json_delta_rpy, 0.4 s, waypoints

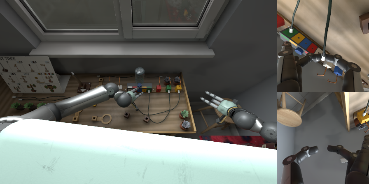R 443 -459 939, 68 -15 -72, 34 93 12, 21, tips 0 -20 129, 23 103 129, 0 19 131, -23 98 133. L 448 102 861, 49 -1 -87, -58 75 -33, 6, tips 0 14 128, 23 -88 140, 0 -10 131, -23 -78 145. Base. Camera 118 6 1555, 48 6 -87, 12 -99 0

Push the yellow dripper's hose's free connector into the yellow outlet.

{"right": {"position": {"x": -0.5, "y": 0.3, "z": 0.4}, "grip": 0.16, "thumb": {"thumb_x": 0.0, "thumb_y": -0.6, "thumb_z": 0.0}, "index": {"index_x": 0.0, "index_y": -0.2, "index_z": 0.2}, "middle": {"middle_x": 0.0, "middle_y": 0.4, "middle_z": -0.1}, "ring": {"ring_x": 0.0, "ring_y": 4.6, "ring_z": -4.7}}, "left": {"position": {"x": 17.7, "y": -41.4, "z": -3.8}, "rotation": {"roll": -5.3, "pitch": -2.9, "yaw": -15.7}, "grip": 0.00, "thumb": {"thumb_x": 0.0, "thumb_y": -19.5, "thumb_z": -13.3}, "middle": {"middle_x": 0.0, "middle_y": 30.3, "middle_z": -25.4}, "ring": {"ring_x": 0.0, "ring_y": 1.1, "ring_z": 0.0}}, "base": {"forward": -0.2, "left": 0.4, "turn_left": 0.0}}
